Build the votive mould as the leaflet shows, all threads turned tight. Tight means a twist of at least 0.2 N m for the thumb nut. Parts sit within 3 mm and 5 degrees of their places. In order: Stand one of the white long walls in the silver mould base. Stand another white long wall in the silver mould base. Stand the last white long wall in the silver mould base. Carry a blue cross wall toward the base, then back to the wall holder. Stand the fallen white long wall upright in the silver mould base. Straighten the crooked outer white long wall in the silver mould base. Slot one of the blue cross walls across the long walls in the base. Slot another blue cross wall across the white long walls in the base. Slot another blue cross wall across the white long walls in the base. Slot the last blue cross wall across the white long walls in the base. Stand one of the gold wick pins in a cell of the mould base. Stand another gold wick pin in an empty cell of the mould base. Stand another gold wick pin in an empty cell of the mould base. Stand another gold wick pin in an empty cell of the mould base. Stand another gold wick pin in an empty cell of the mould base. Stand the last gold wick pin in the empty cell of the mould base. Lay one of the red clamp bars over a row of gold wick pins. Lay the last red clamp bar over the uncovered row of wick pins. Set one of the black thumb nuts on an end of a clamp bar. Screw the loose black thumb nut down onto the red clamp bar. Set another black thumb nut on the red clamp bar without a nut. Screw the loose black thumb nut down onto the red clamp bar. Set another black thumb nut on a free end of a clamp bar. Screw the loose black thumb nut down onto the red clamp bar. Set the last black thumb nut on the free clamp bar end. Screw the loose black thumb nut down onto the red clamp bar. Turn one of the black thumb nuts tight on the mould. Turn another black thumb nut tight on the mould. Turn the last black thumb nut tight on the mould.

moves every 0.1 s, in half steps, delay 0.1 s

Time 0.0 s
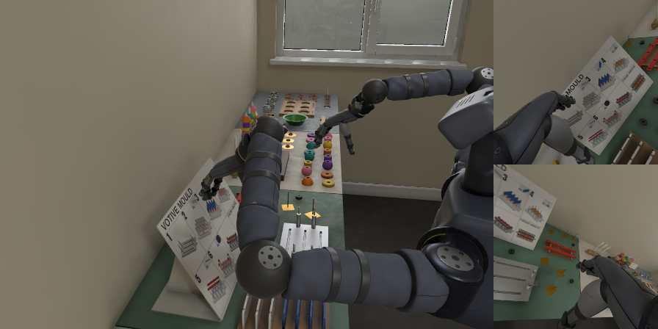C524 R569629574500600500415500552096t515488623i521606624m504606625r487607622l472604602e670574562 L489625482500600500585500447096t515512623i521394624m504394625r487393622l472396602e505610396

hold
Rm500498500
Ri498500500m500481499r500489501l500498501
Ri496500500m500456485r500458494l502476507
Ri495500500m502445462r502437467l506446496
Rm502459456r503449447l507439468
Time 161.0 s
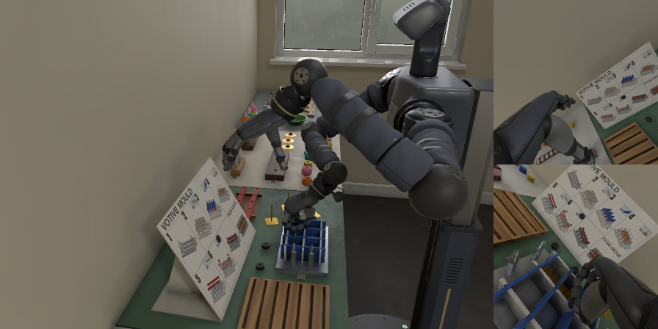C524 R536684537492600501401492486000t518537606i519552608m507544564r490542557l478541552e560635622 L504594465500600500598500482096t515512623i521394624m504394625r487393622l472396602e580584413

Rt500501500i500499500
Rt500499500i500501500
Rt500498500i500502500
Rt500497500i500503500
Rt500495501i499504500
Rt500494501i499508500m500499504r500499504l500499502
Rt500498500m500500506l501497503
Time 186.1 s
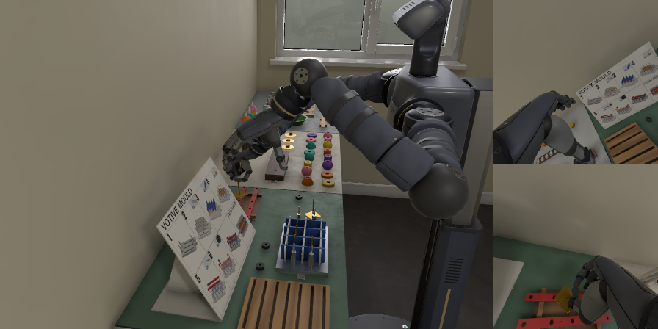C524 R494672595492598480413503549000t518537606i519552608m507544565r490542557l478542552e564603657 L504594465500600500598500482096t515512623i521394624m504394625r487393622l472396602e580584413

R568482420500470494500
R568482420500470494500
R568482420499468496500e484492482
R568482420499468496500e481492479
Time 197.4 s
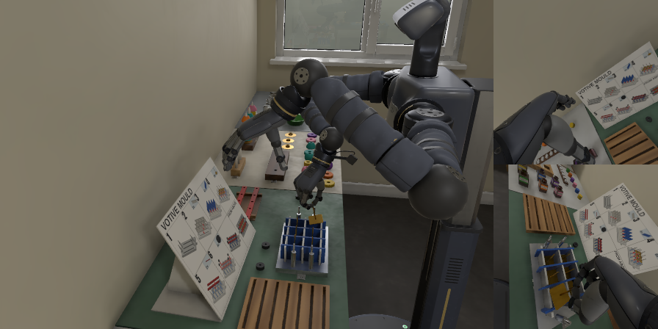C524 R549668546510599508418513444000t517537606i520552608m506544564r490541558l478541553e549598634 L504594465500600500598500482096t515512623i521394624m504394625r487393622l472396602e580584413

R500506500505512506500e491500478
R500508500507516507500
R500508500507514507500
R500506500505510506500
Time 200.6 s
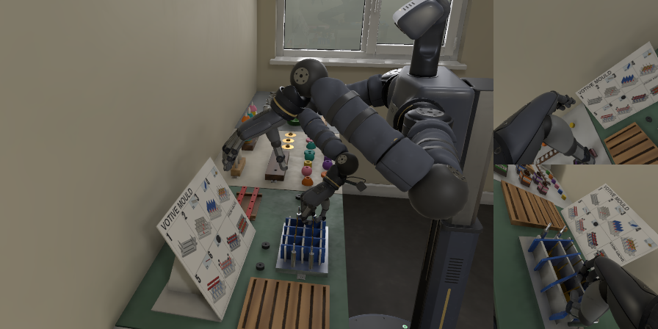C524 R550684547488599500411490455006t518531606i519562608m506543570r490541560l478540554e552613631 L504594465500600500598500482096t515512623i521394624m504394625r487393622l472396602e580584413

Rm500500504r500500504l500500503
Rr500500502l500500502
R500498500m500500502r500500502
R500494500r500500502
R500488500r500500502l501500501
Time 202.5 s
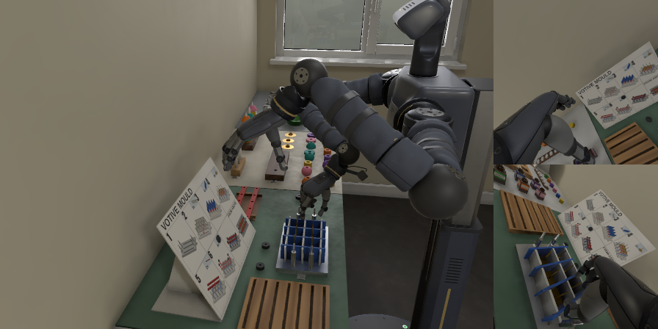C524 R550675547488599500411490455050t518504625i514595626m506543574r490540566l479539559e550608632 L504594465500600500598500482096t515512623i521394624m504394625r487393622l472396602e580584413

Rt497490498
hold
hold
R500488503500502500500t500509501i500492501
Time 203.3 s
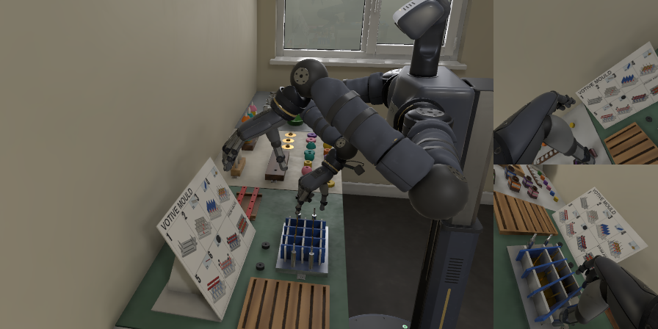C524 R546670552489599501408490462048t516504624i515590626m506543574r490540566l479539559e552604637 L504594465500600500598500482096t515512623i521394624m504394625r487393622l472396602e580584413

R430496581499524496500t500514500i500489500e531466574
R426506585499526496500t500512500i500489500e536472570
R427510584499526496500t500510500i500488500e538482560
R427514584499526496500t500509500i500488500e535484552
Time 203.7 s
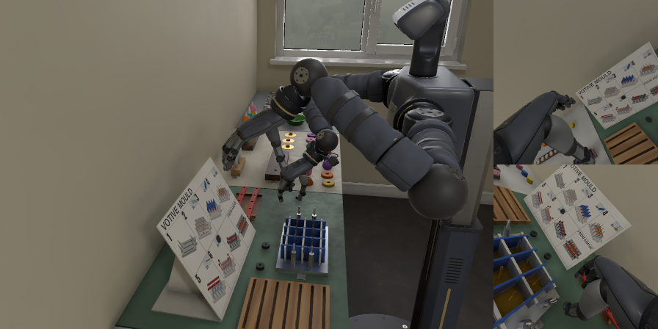C524 R531670570493600501402493479027t516518624i515577626m506543574r490540566l479539559e559598652 L504594466500600500598500482096t515512623i521394624m504394625r487393622l472396602e580584413

R427516584499526496500t500499500i500498500e532488541
R427520584499526496500t500505499i500494499m500500498r500500498l500500499e528492534
R429522582497526497500t500503500i500497500m500501500r500500501l500500501e525498528
R430528581497524497500m500500501r500500501l500500501e520504520
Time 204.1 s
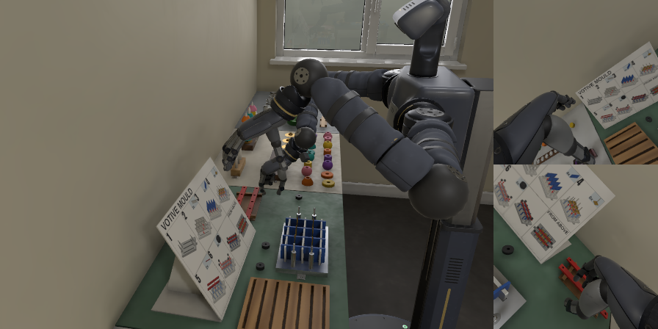C524 R516675588497600501400497498018t515524624i516569625m506544573r490540565l479539559e565597660 L504594465500600500598500482096t515512623i521394624m504394625r487393622l472396602e580584413

R433534578499524496500t499500500i500499500m500500501r500500501l500500501e512508511
R444540566500522497500t500505499i500493499m500500498r500501498l500500498e504512502
R458546549500520497500t500501500i499500500m500500499r499500500l500499500
R477542526499512499500m500500501l500500501
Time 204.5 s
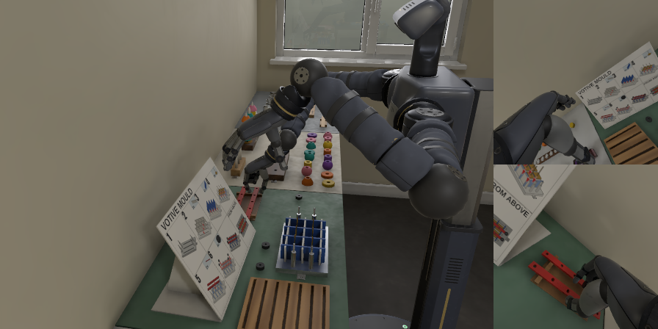C524 R504683602500600500401500515013t515527624i515565625m506544573r490540565l479539559e567599661 L504594466500600500598500482096t515512623i521394624m504394625r487393622l472396602e580584413

R494534508500506500500r500500501l500500501
R500518500i500501500m500500501
R500506500500502500500
hold
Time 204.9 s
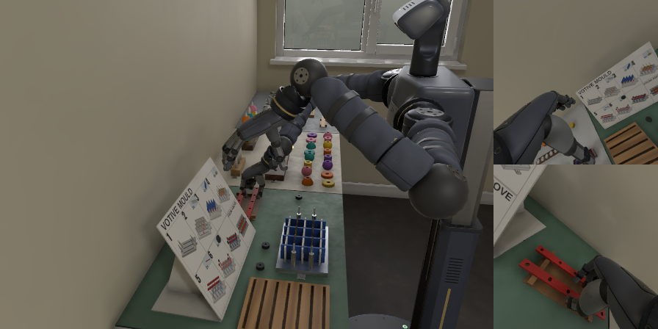C524 R503688603500600500402500517015t515526624i515568625m506544574r490540566l478539560e567602660 L504594465500600500598500482096t515512623i521394624m504394625r487393622l472396602e580584413

hold
R500506500
R501512501
R501520501
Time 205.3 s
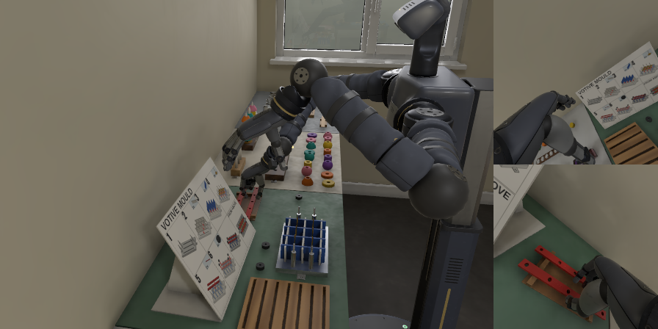C524 R503689603500600500402500518015t515526624i515568625m506544574r490540566l478539560e567603659 L504594465500600500598500482096t515512623i521394624m504394625r487393622l472396602e580584413

R501524501t500504500i500496500
R500522500t500505500i500495500
R500516500i500495500
Rt499504500i500495500
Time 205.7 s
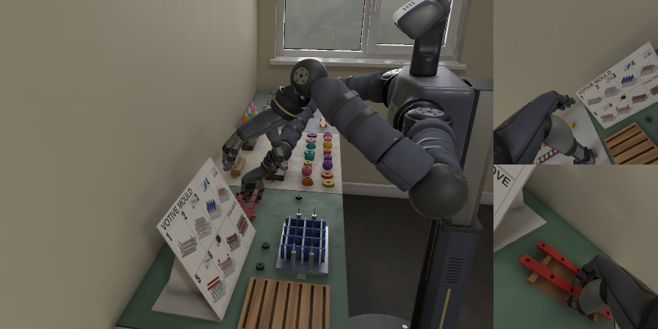C524 R503693604500600500402500518009t515530624i515564626m506543574r490540566l478539560e567606659 L504594465500600500598500482096t515512623i521394624m504394625r487393622l472396602e580584413

Rt500504500i501495500
R500500500t500504500i501494500
Rt500502499i500496499
R500498500t501507498i501492497m500500498r500500498l501500498
R501490499t502512496i502488495m500500497r500500497e494486500
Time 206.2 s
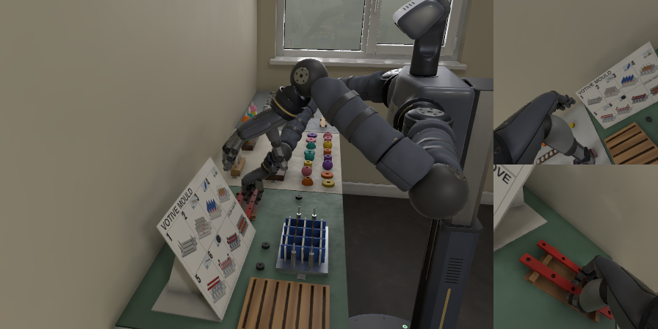C524 R503694604500600500402500518006t515531625i515561626m506544574r490540566l478539560e567606658 L504594465500600500598500482096t515512623i521394624m504394625r487393622l472396602e580584413

R502478493t501513496m500500497r500500497l501500497e494484500
R511468474t501514496i502488496m500500497r500500497e492488494
R525462453m500500497r500500497l501500497e488490489
R536462433m500500497r500500497e480492480
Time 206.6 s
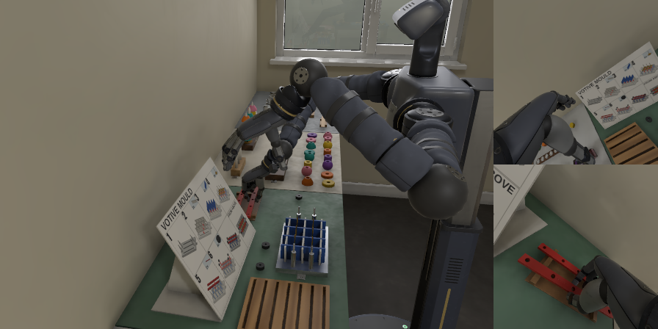C524 R505689600500600500402500518005t515532624i516560625m506544571r490540562l479539556e565603658 L504594466500600500598500482096t515512623i521394624m504394625r487393622l472396602e580584413

R541462420m500500497r500500497l500500498e473496470
R543462413m500500497r500500497l500500498e468502459
R545466412e466504453
R546468413t502513496m500500497r500501498l500501498e464504444
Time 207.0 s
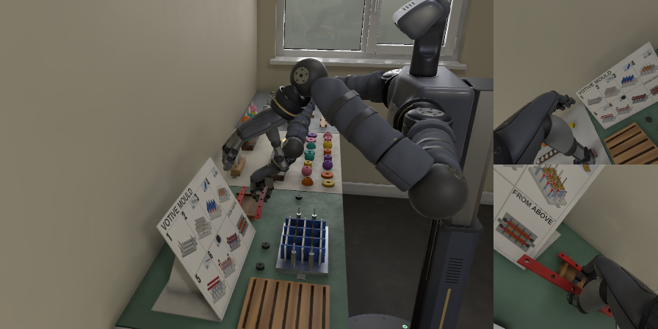C524 R513681583500600500402500518005t515532624i516560625m506544567r490540559l479539553e559603650 L504594465500600500598500482096t515512623i521394624m504394625r487393622l472396602e580584413

R546468413e464504438
R546470411e464508430
R546472411m500501498r499501499l500501499e466510426
R546472411e469510420
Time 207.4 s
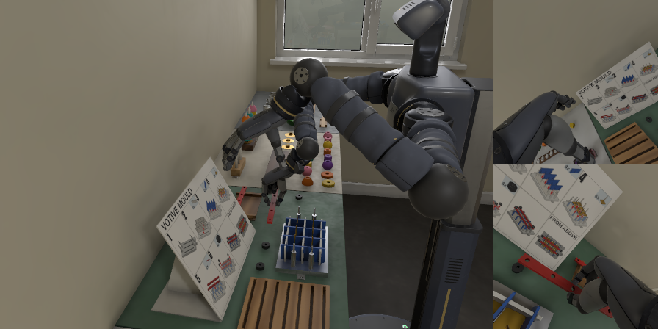C524 R523675564500600500402500518005t515532624i516560625m507544564r490541557l479540552e551605636 L504594465500600500598500482096t515512623i521394624m504394625r487393622l472396602e580584413

R548474412e474512416
R546478413r500501499l500501499e478512412
R543482419e484512413
R534490433e491514430
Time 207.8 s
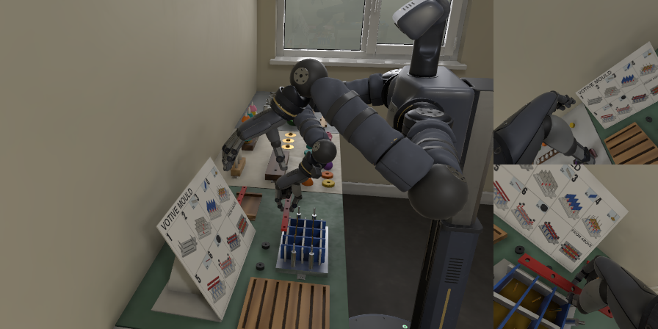C524 R532669545500600500402500518005t515532624i516560625m507545563r490542556l478542551e546607617 L504594465500600500598500482096t515512623i521394624m504394625r487393622l472396602e580584413

R524502452e496510447
R514514477e500510470
R506520492
R500514500
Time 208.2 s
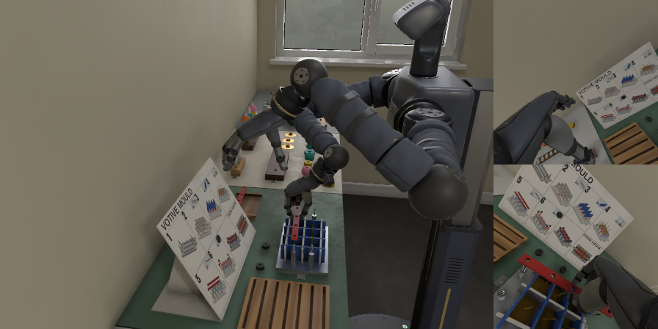C524 R537671536500600500402500518005t515532624i516560625m507545563r490542556l478542551e545610610 L504594465500600500598500482096t515512623i521394624m504394625r487393622l472396602e580584413

hold
hold
hold
R501502501
R503506503499502501500
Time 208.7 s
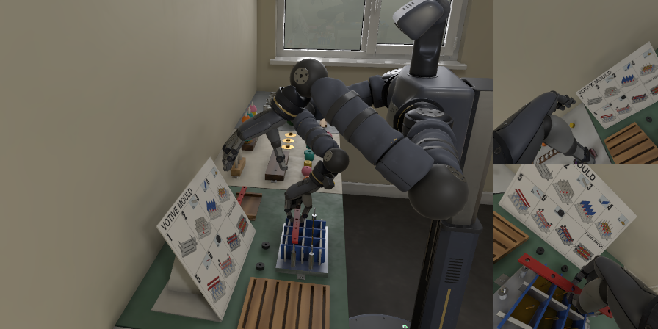C524 R536672536500600500402500518005t515532624i516560625m507545563r490542556l478542551e546610610 L504594465500600500598500482096t515512623i521394624m504394625r487393622l472396602e580584413

R503508503500504503500
R500508503
R499506501500500500500
R500504503
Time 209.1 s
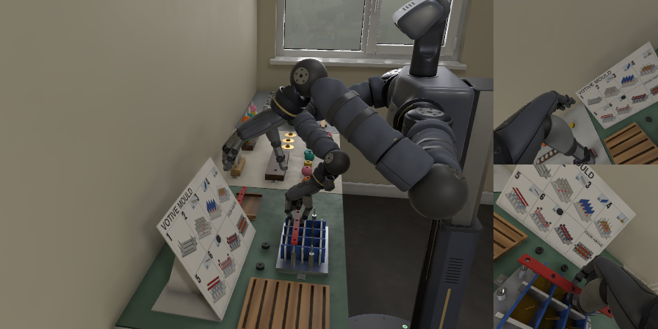C524 R537674537499600500402499519005t515532624i516560625m507545563r490542556l478542551e546611610 L504594465500600500598500482096t515512623i521394624m504394625r487393622l472396602e580584413

R503504503
R503504500
R503502497
R502500496
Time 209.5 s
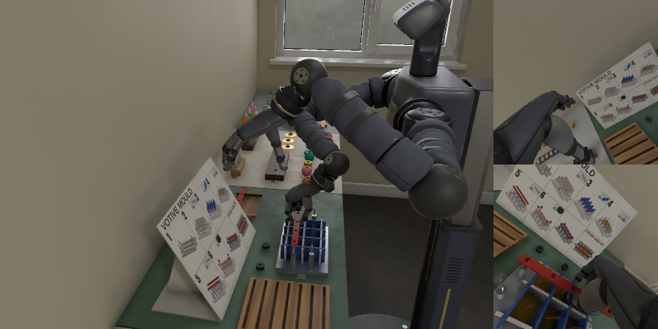C524 R537674537499600500402499519005t515532624i516560625m507545563r490542556l478542551e546612610 L504594465500600500598500482096t515512623i521394624m504394625r487393622l472396602e580584413

R497502497
R497504500
R498504504
R501504504
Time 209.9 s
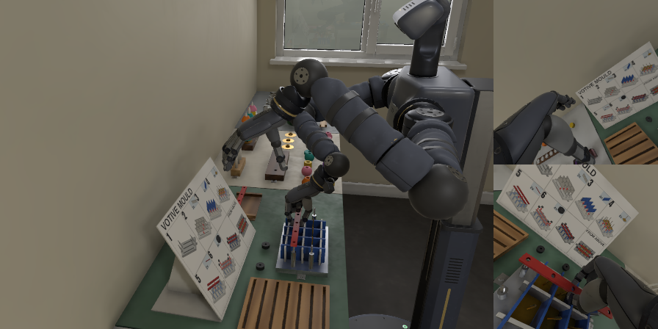C524 R537675537499600500402499519005t515532624i516560625m507545563r490542556l478542551e546612610 L504594465500600500598500482096t515512623i521394624m504394625r487393622l472396602e580584413

hold
R503504500
R501504499
R500504497
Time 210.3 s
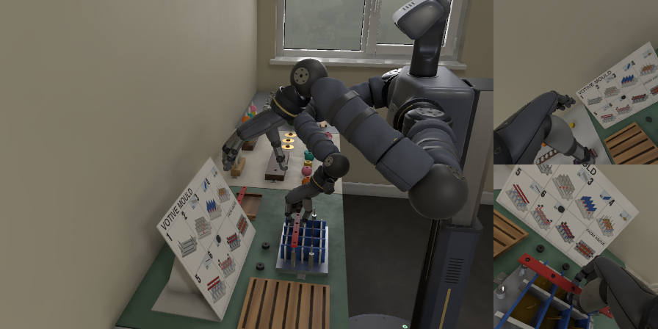C524 R537676537499600500402499519005t515532624i516560625m507545563r490542556l478542551e546613610 L504594465500600500598500482096t515512623i521394624m504394625r487393622l472396602e580584413

R499504499
R500504500
R501504501
R501504501
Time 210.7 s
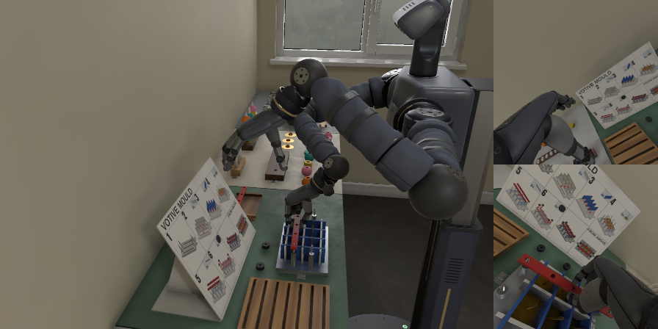C524 R537677537499600500402499519005t515532624i516560625m507545563r490542556l478542551e547613610 L504594465500600500598500482096t515512623i521394624m504394625r487393622l472396602e580584413

hold
hold
Rt503513496r500501500
R500506500
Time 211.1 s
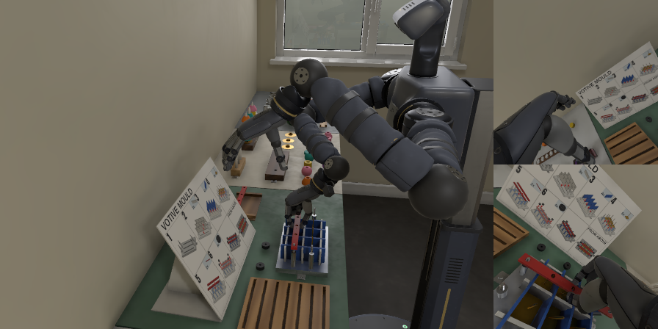C524 R537678537499600500402499519005t515532624i516560625m507545563r490542556l478542551e547614610 L504594465500600500598500482096t515512623i521394624m504394625r487393622l472396602e580584413

R500514500500498500500
R500516500
R499514501501498499500
R501510501
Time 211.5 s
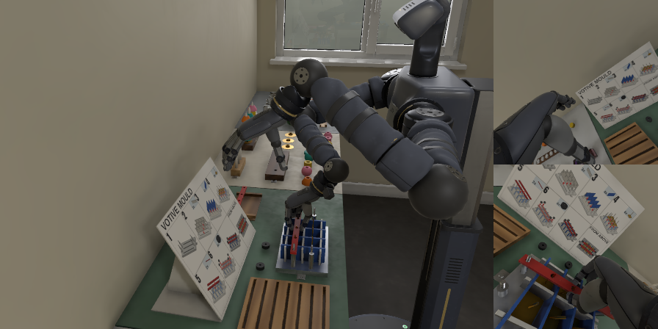C524 R537680537499600500402499518005t516532624i516560625m507545563r490543556l478542551e547615610 L504594465500600500598500482096t515512623i521394624m504394625r487393622l472396602e580584413

R501504501
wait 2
R500500500t501506498i501494498
Rt499500500i500499500
Rt500499500i500502500
Rt500498500i499503500
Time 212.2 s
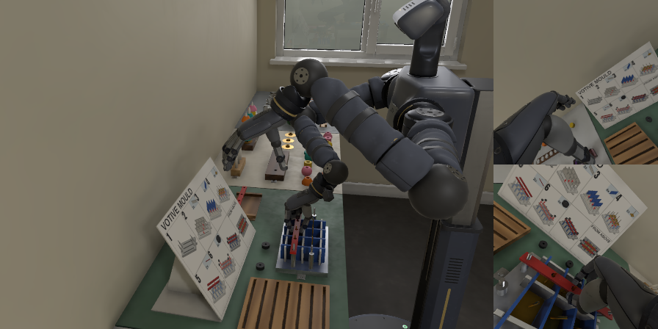C524 R537681537500600500402500518007t516531624i516561626m507545563r490543556l478542551e547615610 L504594465500600500598500482096t515512623i521394624m504394625r487393622l472396602e580584413

Rt501497500i500504500
hold
Rt500498500i500502500m500500502r500499502l500499501
Rm500499502
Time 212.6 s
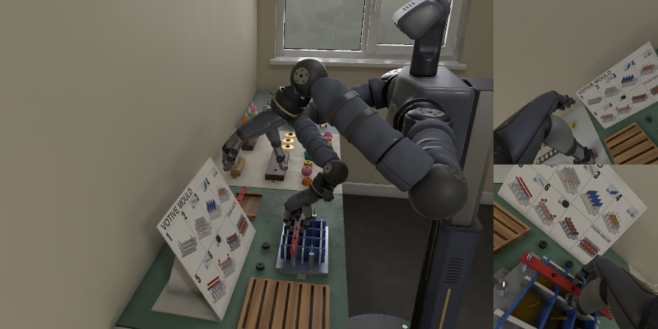C524 R537681537500600500402500518011t517529624i516565626m507545563r490543556l478542551e547615610 L504594465500600500598500482096t515512623i521394624m504394625r487393622l472396602e580584413

R500498500
Rl500500501
R500490500t499497500i500502500m500499503r500500502l501499503
R501478501m500498504r500500504e494484502
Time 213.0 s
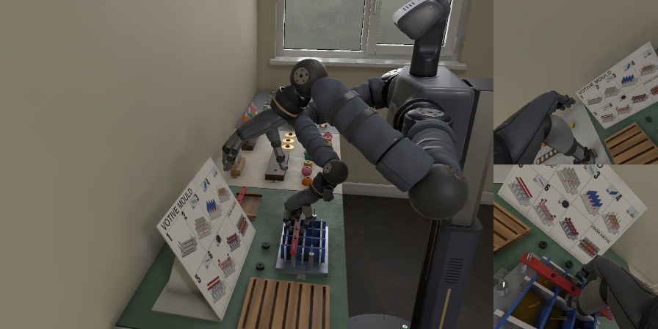C524 R537680537500600500402500518012t516528624i516566626m507544565r490542558l478541553e547615610 L504594465500600500598500482096t515512623i521394624m504394625r487393622l472396602e580584413

R495466507i499502500m500500507r500499504l501498504e492476509
R488460516r500500503l500499505e493474522
R474466540r500500502e496470547
R455480567m500500502r500500502e501466574
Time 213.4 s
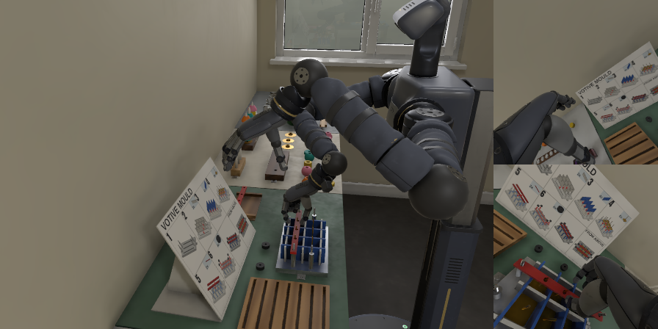C524 R534673541500600500402500518015t516526624i515568626m507543572r490542563l478539558e546609614 L504594465500600500598500482096t515512623i521394624m504394625r487393622l472396602e580584413

R441494584m500500502r500500502l501500501
R438502593l501500501
R436508594r500499501
R436512594r500499501e529480584
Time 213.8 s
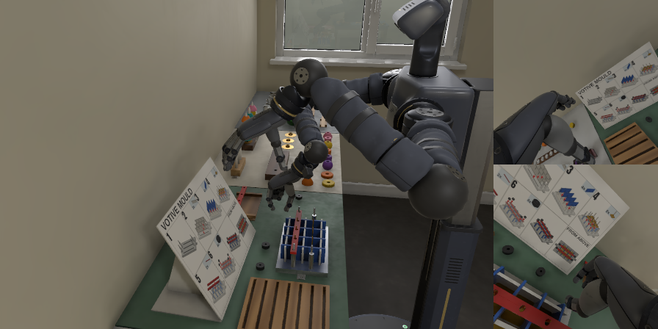C524 R521673560500600500402500518015t516526624i515568626m507543574r490541565l479539559e550604634 L504594466500600500598500482096t515512623i521394624m504394625r487393622l472396602e580584413

R435512593e530476575
R435514593r500499501e532484566
R438518593e533488561
R436520594e531492550
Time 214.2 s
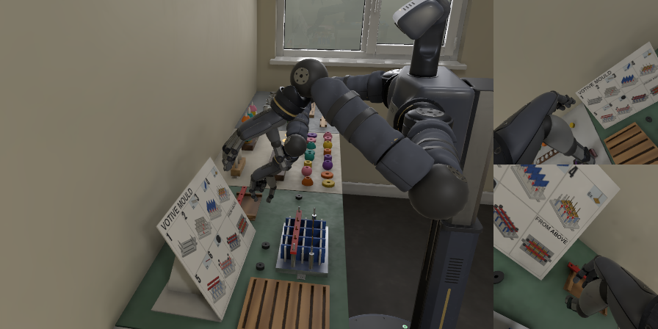C524 R508676580500600500402500518015t516526624i515568626m507543574r490540566l479539560e557601648 L504594465500600500598500482096t515512623i521394624m504394625r487393622l472396602e580584413

R435520593e529490544
R437524591
R443526583
R453530571
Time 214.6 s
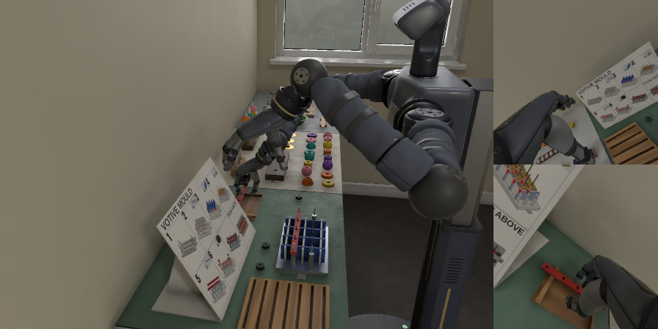C524 R495681599500600500402500518015t516526624i515568626m507543574r490540566l479539560e562600655 L504594465500600500598500482096t515512623i521394624m504394625r487393622l472396602e580584413

R467530548
R484530525
R496522504
hold
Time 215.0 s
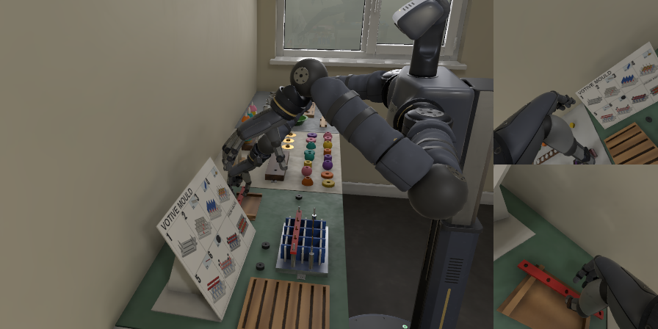C524 R491688606500600500402500518015t516526624i515568626m507543574r490540566l479539560e563603656 L504594466500600500598500482096t515512623i521394624m504394625r487393622l472396602e580584413

R500500500
hold
hold
R500506500499500499500
